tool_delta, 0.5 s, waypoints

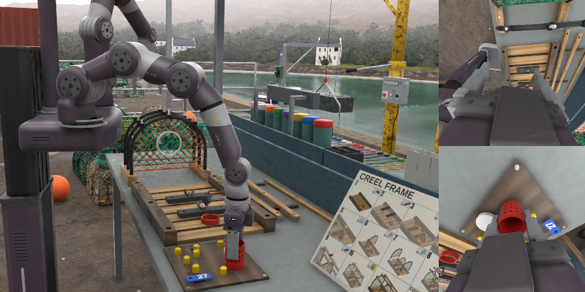R 55 533 1127, 0 100 0, -26 0 -97, 53. L -291 173 1836, 0 100 0, 99 0 10, 94. Base. Camera 591, 0 21 98, 100 -2 0

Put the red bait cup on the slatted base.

R473449461500499489490 L500500500 B500500500
